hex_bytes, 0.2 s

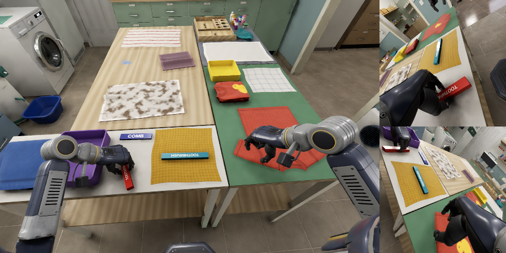R 220 495 302, 0 100 0, -61 0 79, 28, tips 15 17 124, 15 76 125, 7 44 74, -10 40 66, -22 39 59. L -244 600 294, 0 100 0, -88 0 -47, 9, tips 15 -29 124, 16 -63 125, 7 -44 71, -10 -40 63, -21 -40 57. Base. Camera 620, 0 76 65, 100 0 0

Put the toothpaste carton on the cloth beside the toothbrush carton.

800800800800800800B6B8008008008008008008008008008008008008008008008187D4737800800800FFF8008008007F48048048007FF7F18018007EE8018067F1800800800
